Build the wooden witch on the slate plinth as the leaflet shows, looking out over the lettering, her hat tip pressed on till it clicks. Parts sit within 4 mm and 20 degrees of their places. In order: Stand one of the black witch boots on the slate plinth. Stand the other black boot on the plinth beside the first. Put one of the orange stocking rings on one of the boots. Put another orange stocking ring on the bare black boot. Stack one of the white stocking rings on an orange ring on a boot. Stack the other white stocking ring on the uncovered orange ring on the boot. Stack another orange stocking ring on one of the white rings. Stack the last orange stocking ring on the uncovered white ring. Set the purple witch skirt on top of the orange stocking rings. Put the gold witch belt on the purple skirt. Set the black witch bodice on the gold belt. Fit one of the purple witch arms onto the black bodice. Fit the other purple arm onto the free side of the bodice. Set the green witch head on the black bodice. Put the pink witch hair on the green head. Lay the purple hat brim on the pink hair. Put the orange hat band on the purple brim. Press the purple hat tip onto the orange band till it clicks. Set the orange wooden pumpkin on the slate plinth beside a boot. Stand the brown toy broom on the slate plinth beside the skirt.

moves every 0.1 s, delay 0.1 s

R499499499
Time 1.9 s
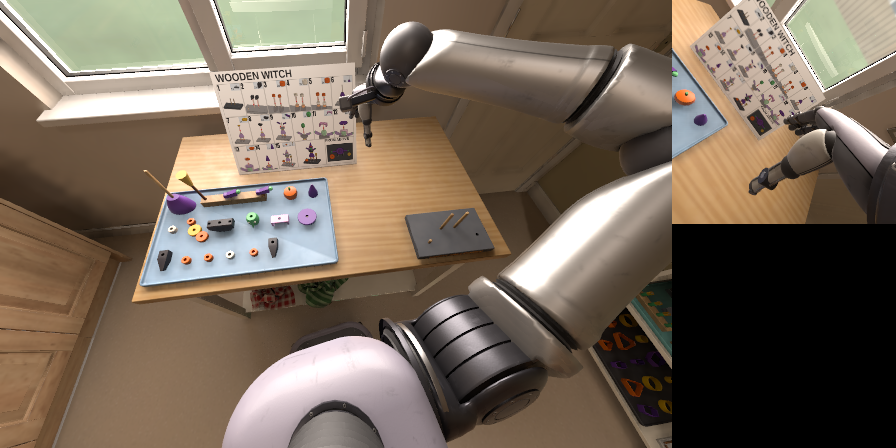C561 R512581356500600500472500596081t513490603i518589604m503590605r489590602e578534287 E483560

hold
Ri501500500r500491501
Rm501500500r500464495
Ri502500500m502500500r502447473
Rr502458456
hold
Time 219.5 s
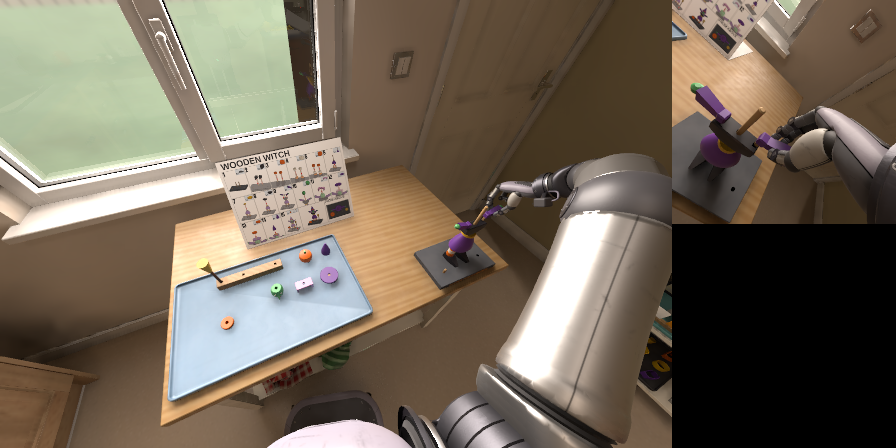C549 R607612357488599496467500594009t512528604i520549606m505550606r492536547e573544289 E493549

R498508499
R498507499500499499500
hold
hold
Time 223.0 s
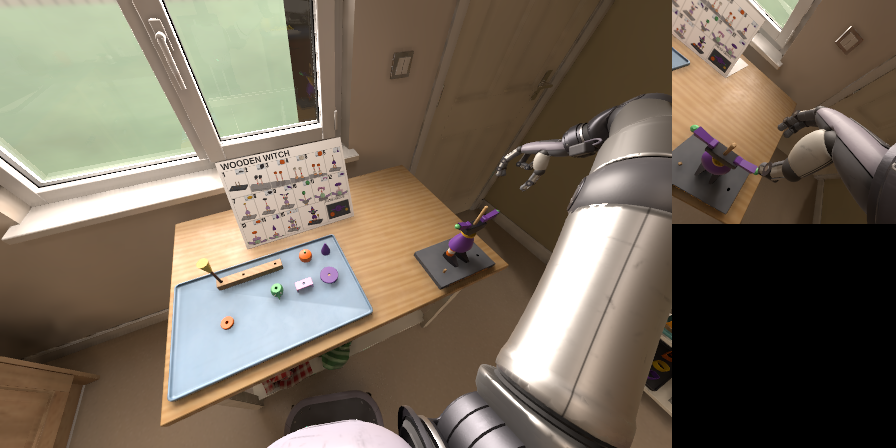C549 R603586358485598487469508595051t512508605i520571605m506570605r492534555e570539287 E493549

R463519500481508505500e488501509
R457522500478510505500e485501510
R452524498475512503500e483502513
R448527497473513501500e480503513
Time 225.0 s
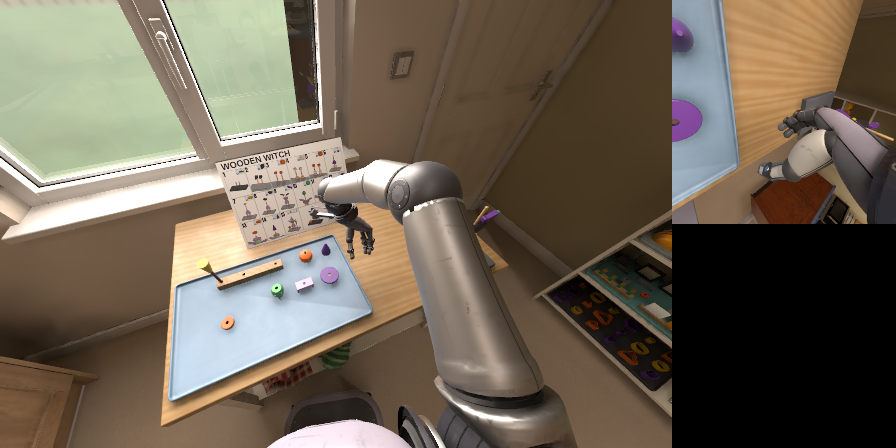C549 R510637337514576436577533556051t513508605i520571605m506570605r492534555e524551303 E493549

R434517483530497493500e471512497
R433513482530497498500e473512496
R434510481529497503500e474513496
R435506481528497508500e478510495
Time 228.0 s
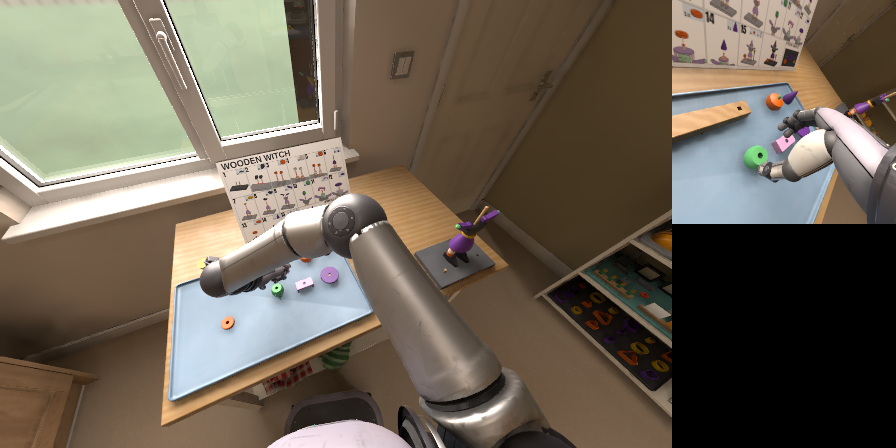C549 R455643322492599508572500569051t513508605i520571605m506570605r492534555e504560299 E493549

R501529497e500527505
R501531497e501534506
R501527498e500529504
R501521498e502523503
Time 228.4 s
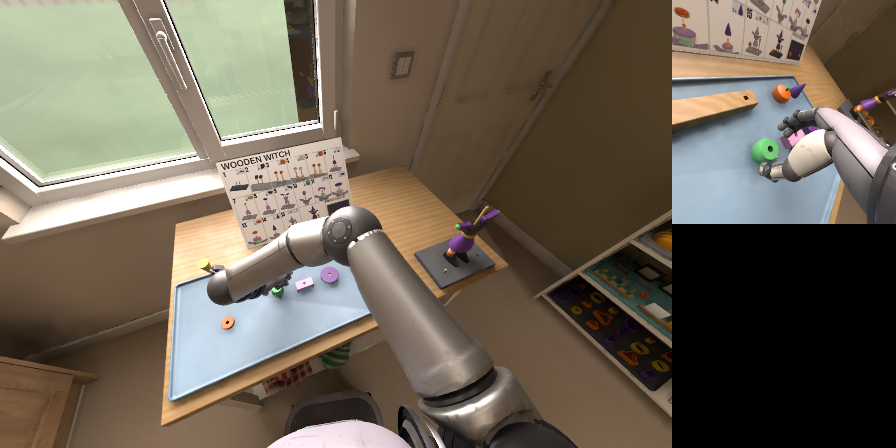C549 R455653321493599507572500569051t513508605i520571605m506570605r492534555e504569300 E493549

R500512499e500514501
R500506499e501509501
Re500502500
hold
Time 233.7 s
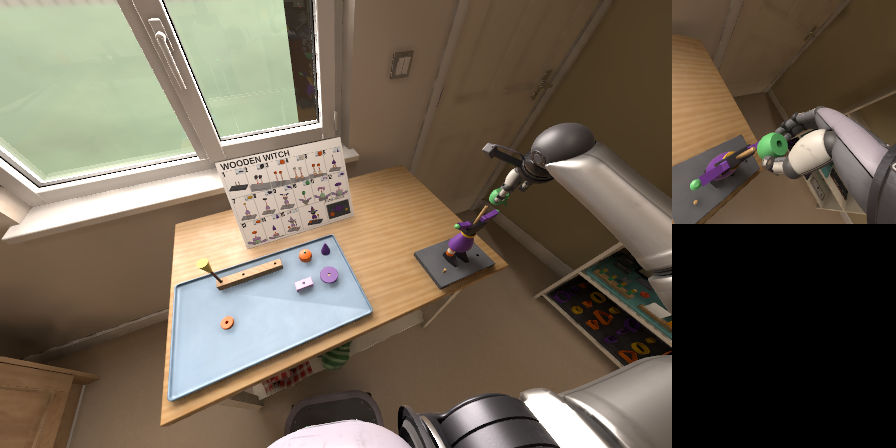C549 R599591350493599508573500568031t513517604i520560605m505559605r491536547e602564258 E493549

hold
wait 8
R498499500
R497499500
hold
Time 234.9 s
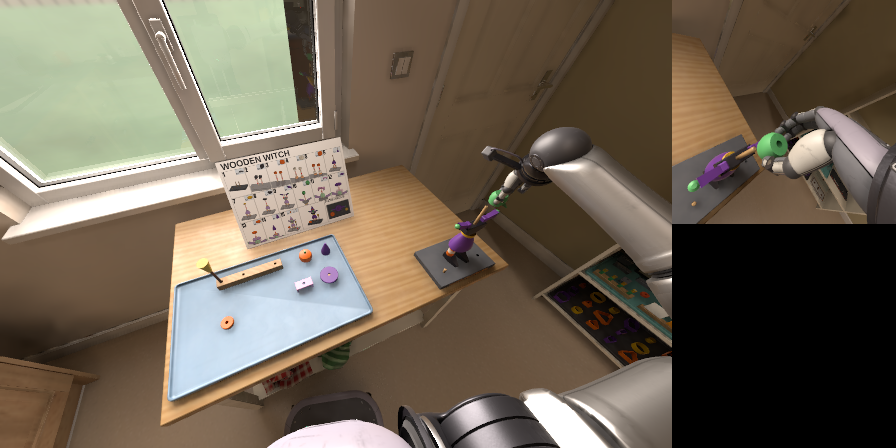C549 R599591351493599508573500568031t513516604i520560605m505559605r491537547e602564258 E493549

hold
hold
R496501502499502499500
R493503504499504499500
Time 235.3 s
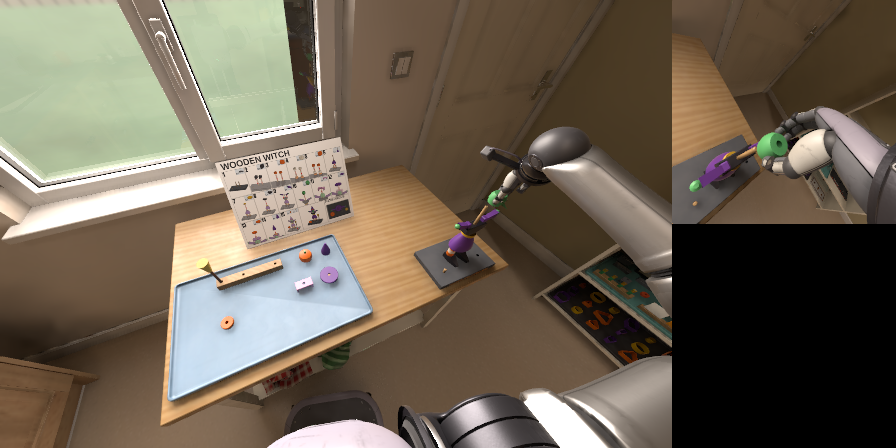C549 R598592351493599508573500568031t513516604i520560605m505559605r491537547e602563259 E493549

R493505505499504499500
R495507503499503499500
R497508501
R499509500
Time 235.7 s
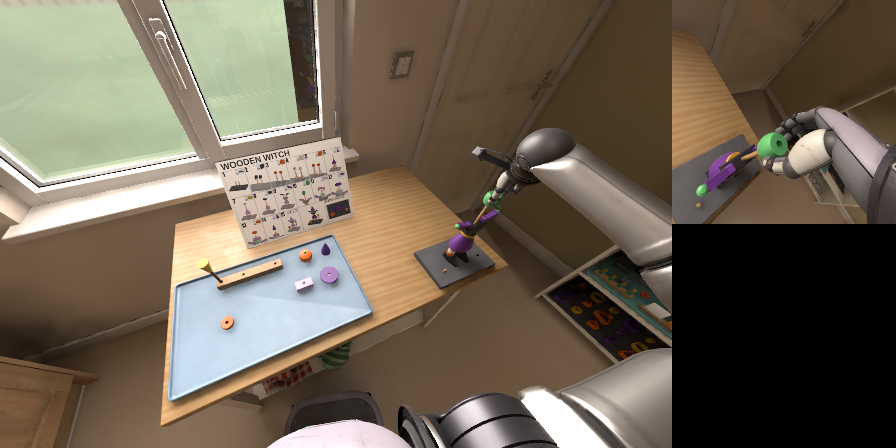C549 R597594352495600506576500565031t513516604i520560605m505559605r491537547e601561261 E493549

R499512500
R499517500
R499526500
R499533499
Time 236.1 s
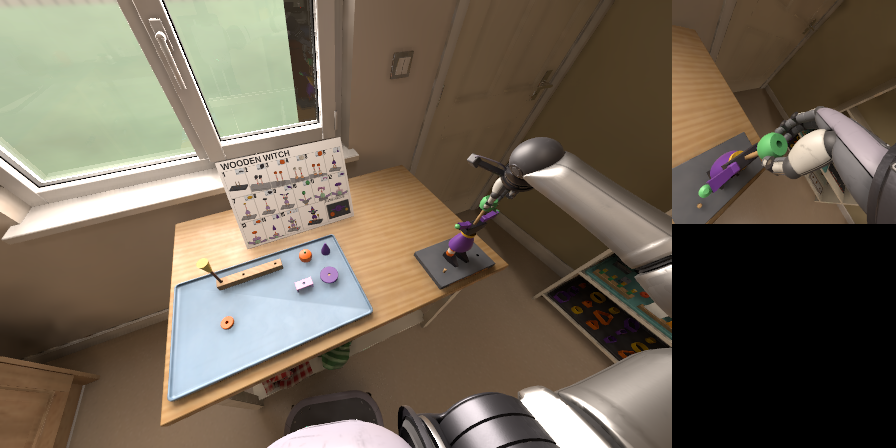C549 R597600352495600506576500565031t513516604i520560605m505559605r491537547e601563261 E493549

R499533499
R499528499
R499521499
R499514499
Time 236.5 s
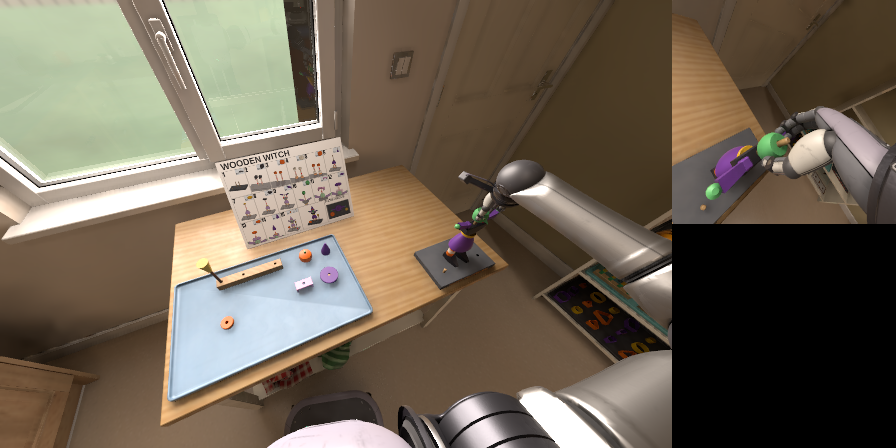C549 R597610352495600506576500565031t513516604i520560605m505559605r491537547e602565260 E493549

R499508500
R499503500
hold
hold
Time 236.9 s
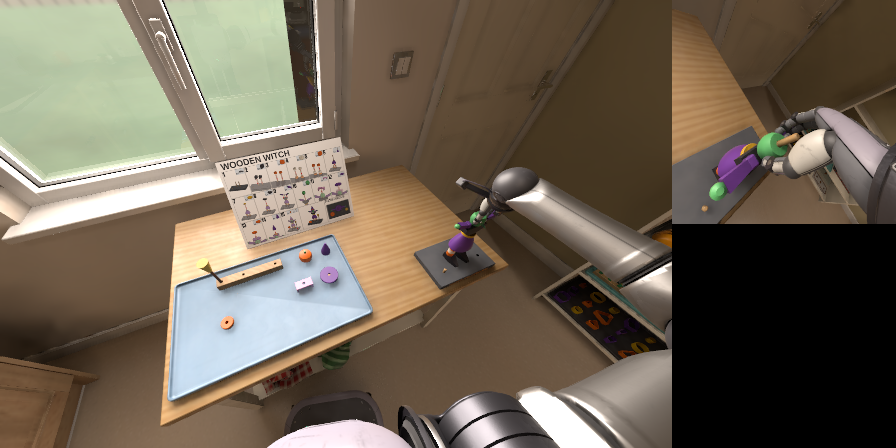C549 R597612352495600506576500565031t513516604i520560605m505559605r491537547e602566260 E493549

R499499499t501506499i499497499m500498499
R499498499t500502500i500499500m500499500
Rt500499500i500501500m500501500
R500497499t500498500i500502500m500502500
R501494497t500497500i500503500m500503500
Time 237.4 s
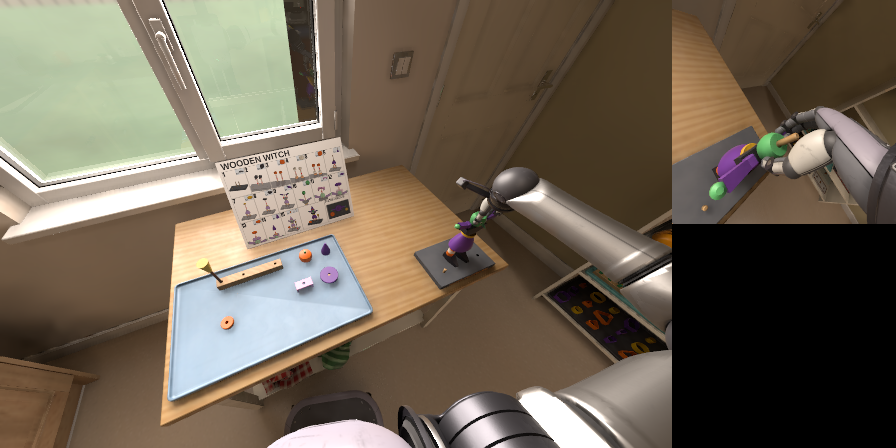C549 R597612352495600506576500565034t513515605i520562605m505560605r491537547e602566260 E493549

R503489495t500496500i500504500m500504500
R506478491t500494500i500506500m500508500r500499503
R509466487t500496500i500505500r501498505
R505452487r501498506
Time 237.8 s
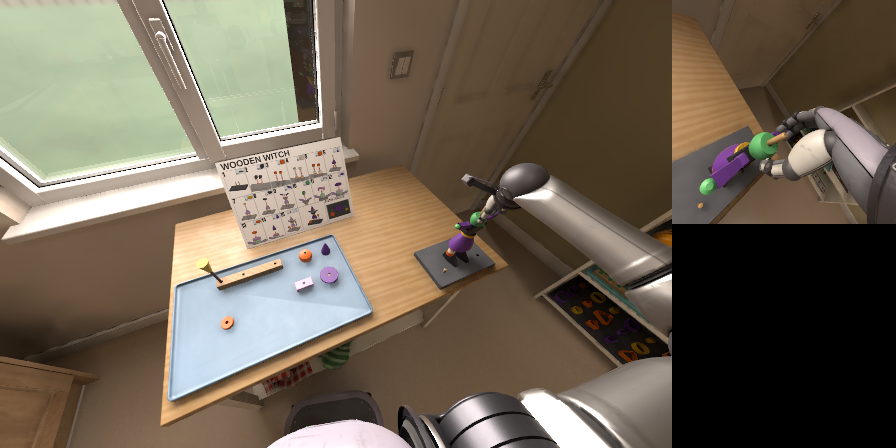C549 R599606350495600507576500565046t513510605i520568605m506568605r491535550e603568258 E493549

R495446489500501500500i500502500r500499505
R473462491500502500500
R453486491500503500500e496487508
R439507490500504500500r500500501e494487512
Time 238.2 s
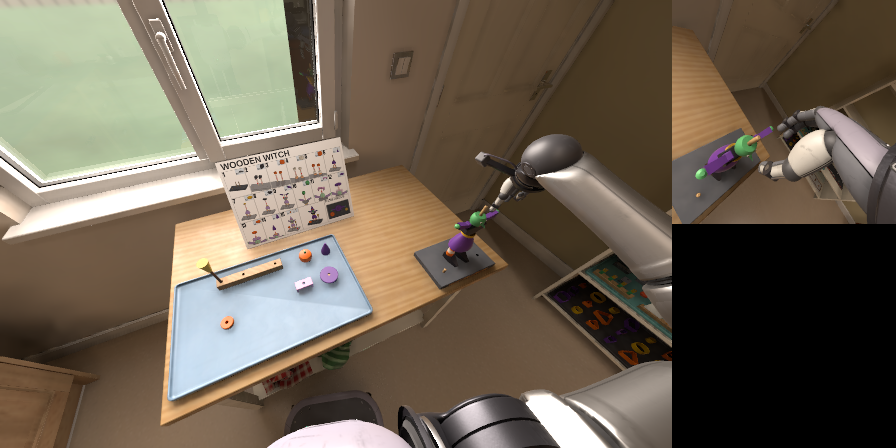C549 R593593346495600507577500564048t513509605i520569605m506569605r491534555e603565258 E493549

R434518490500504500500e491484517
R433523490500504500500e488478520
R433525490499504500500e484477526
R433526489499505500500e478473531
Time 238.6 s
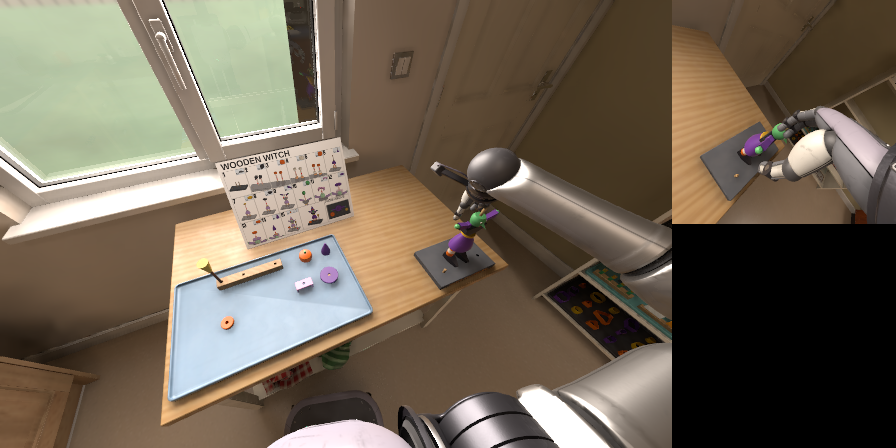C549 R571600343496600507580499560048t513509605i520569605m506569605r491534555e599558264 E493549

R433526490500505501500e473474535
R434527490500504501500e467475538
R434527490500504501500e462479541
R434527489500504500500e457483543
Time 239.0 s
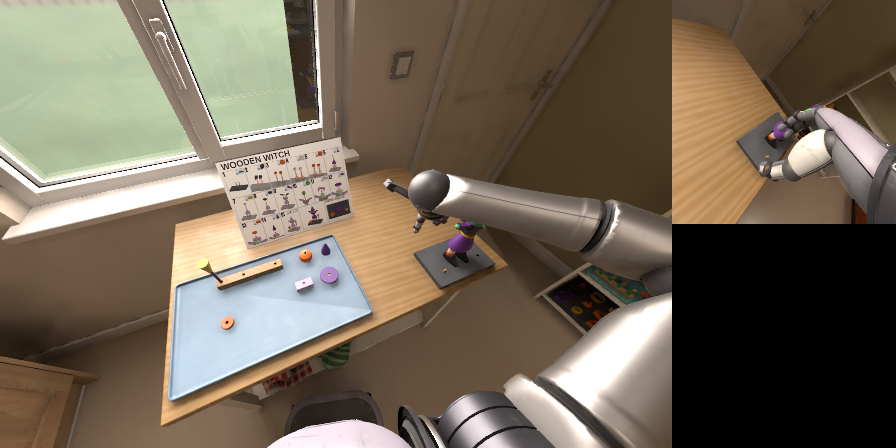C549 R549609340496600507583499556048t513509605i520569605m506569605r491534555e589549277 E493549

R434528489500504500500e452490544
R434528488500504501500
R435529488500505501500
R435529488500505501500
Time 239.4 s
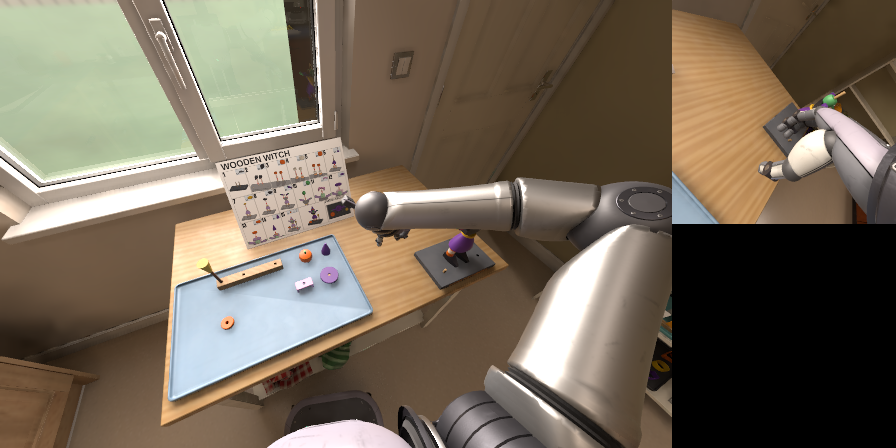C549 R527618336496600507586500551048t513509605i520569605m506569605r491534555e572546291 E493549

R435529488500504500500e439510534
R435529488500504501500e438516530
R436530488500504501500e438520525
R436531489500504501500e437524520
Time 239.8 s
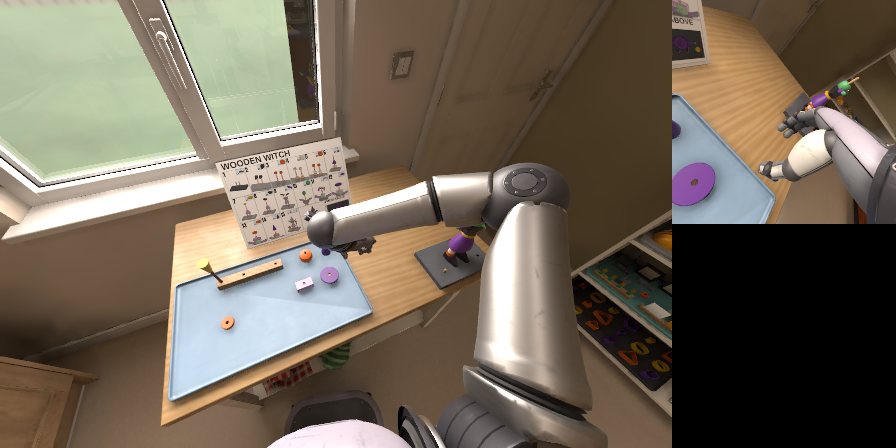C549 R506629333496600507589500547048t513509605i520569605m506569605r491534555e551550302 E493549

R436531489500504500500e436526514
R437532489500504500500e437530509
R439532489501504500500e439530503
R448532490501503501500e448532500
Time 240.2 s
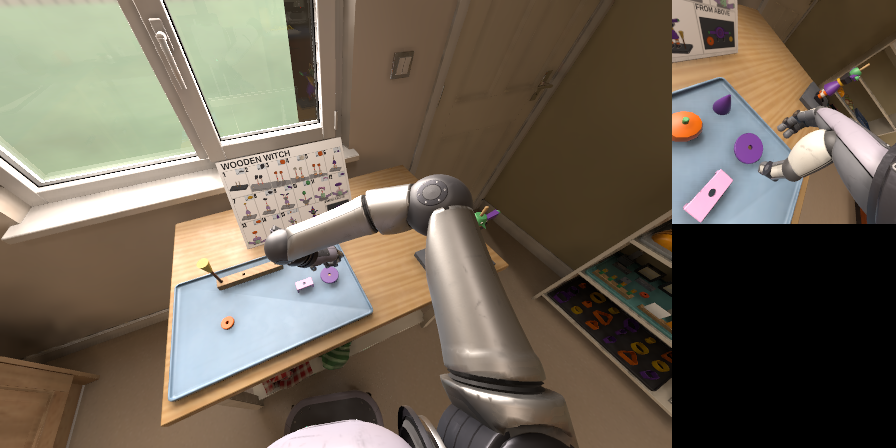C549 R485639330497600508591499542048t513509605i520569605m506569605r491534555e529560306 E493549

R458531492501502501500
R473528495500501501500
R486524497
R494515499
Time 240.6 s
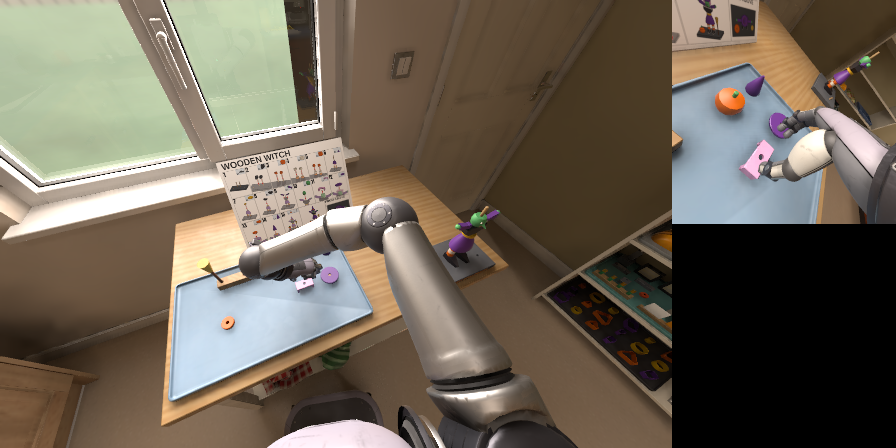C549 R474650328497600508592500540048t513509605i520569605m506569605r491534555e518569305 E493549

hold
R500502499
hold
hold
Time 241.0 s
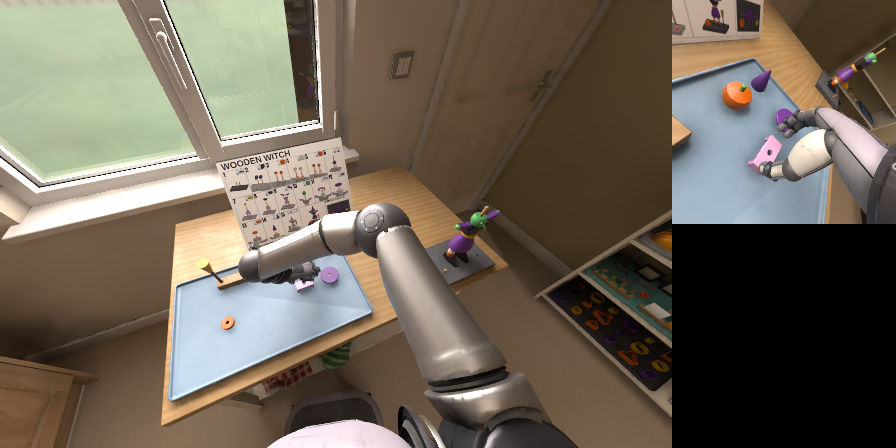C549 R473652328496600508591500540048t513509605i520569605m506569605r491534555e517570305 E493549

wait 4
R501499499
hold
hold
hold
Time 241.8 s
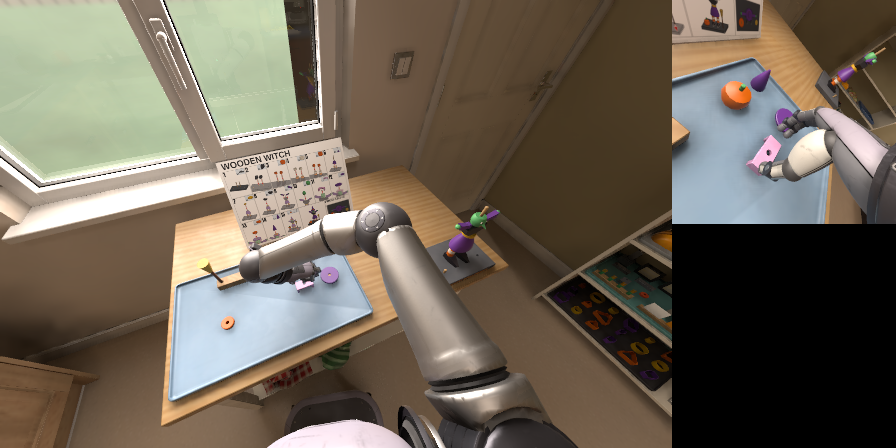C549 R474651328496600508591500540048t513509605i520569605m506569605r491534555e517570305 E493549

R501502498500501500500t500496500i500504500m500504500
R501505497t500491500i500509500m500509500
R502507496
R501508496500501499500
R501508497
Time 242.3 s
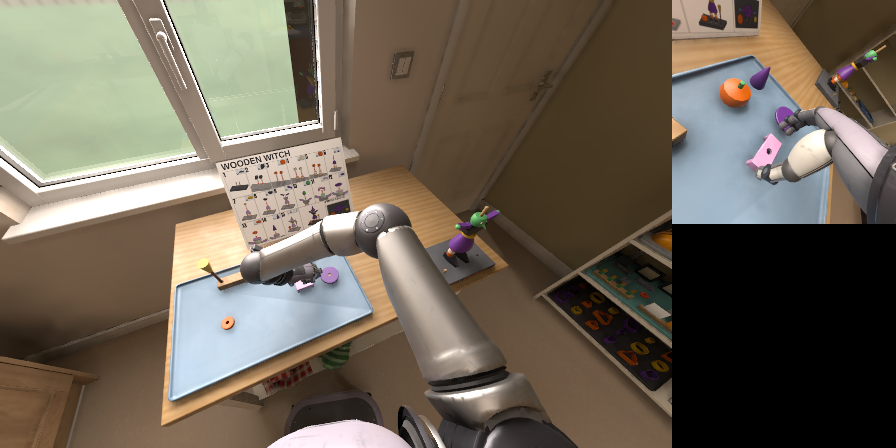C549 R474653327496600508592500540064t513501605i520578605m506577605r491534555e517571305 E493549

R500509498
R500509498
R500509499
R500509499
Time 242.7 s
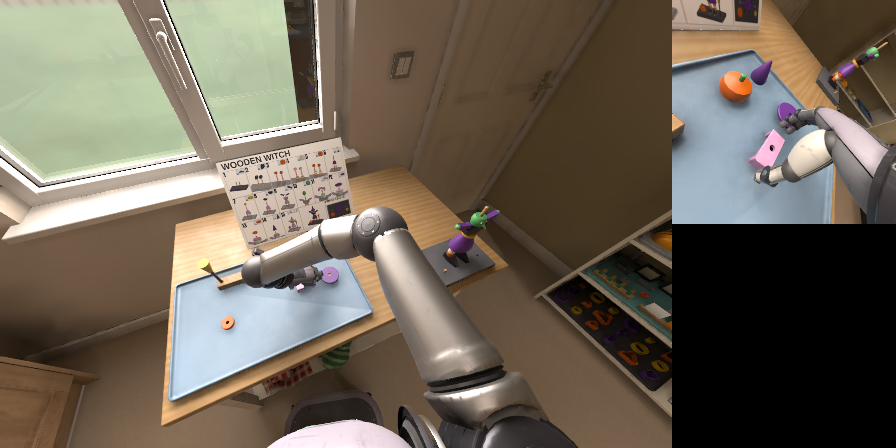C549 R474656326497600508592499539066t513500605i520578605m506578605r491534555e516573305 E493549

R500508499
R500505499
hold
hold
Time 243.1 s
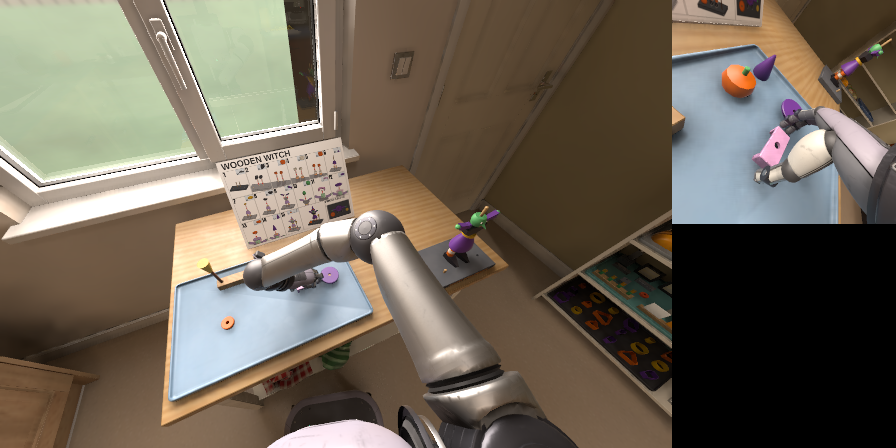C549 R474659326497600508592499539066t513500605i520578605m506578605r491534555e515574305 E493549

hold
Rt500504500i500494500m500496500
Rt500505500i500493500m500495500
Ri500494500m500495500
Rt500505500i500494500m500495500
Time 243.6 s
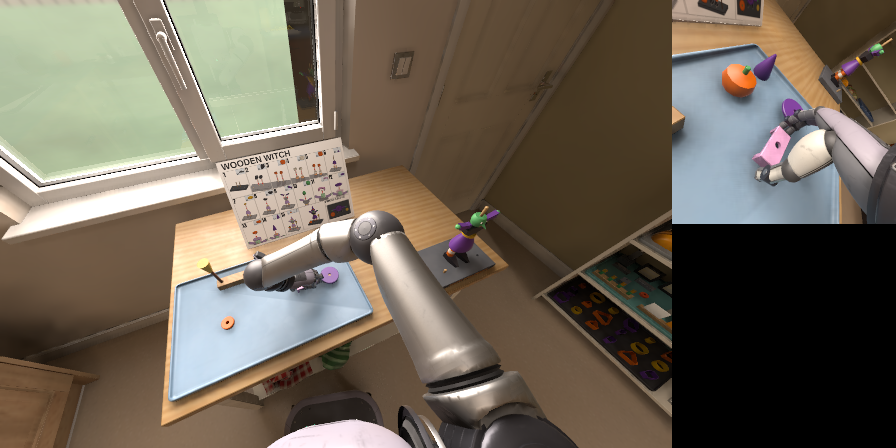C549 R474659326497600508592500539057t513504605i520572605m506574605r491534555e515574305 E493549

Rt500505500i500494500m500495500
Ri500494500m500495500
Rt500499500i499500500m500495500
Rm500495500
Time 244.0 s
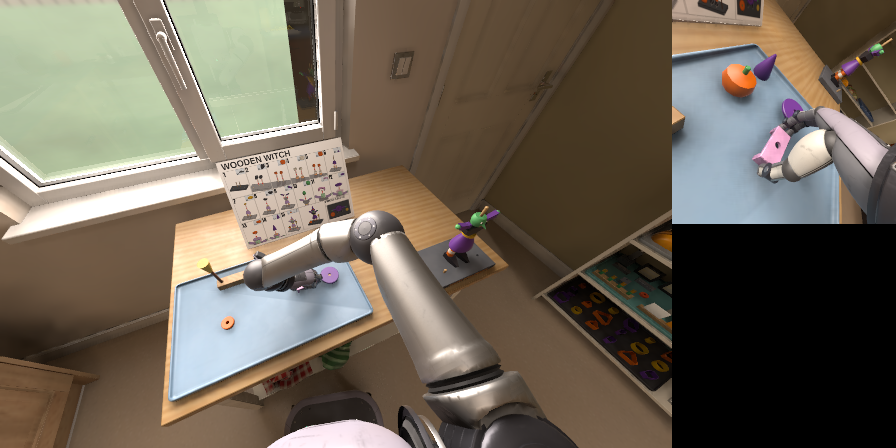C549 R474659326497600508592500539050t513506605i520568605m505569605r491534555e515574305 E493549

Rt500504500i500498500m500499500
Rt500510500i500496500m500499500r500500498
R500498500t500512500i500495500
R500487500m500497499r500500498e505494501
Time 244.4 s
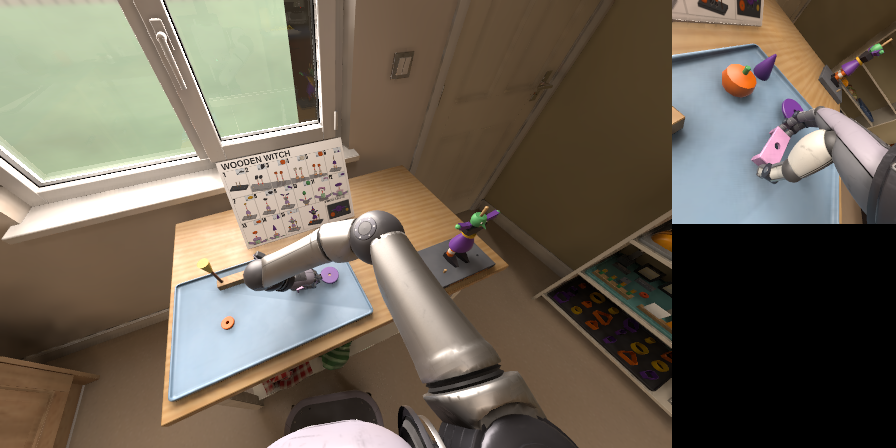C549 R474659326497600508592500539049t513507605i520568605m506568605r491534554e515574305 E493549

R502475500i499494500m500495499r500500498e510485502
R513462502t501508500r500500498e522474504
R528455504r500500498e534466505
R543456508e547464504
